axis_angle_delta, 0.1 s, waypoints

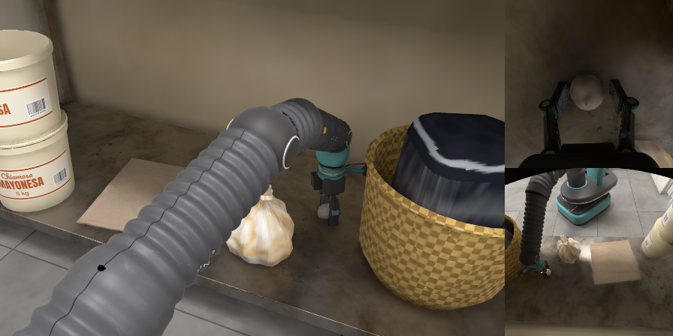R 709 432 169, 10 -3 -99, -28 -96 0, 62. Camera 156 -227 870, 36 74 -57, 91 -41 5

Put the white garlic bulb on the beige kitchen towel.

position: 0.0 0.0 0.0; rotation: 0.74 -0.68 -0.05 0.1; gripper: 4.1
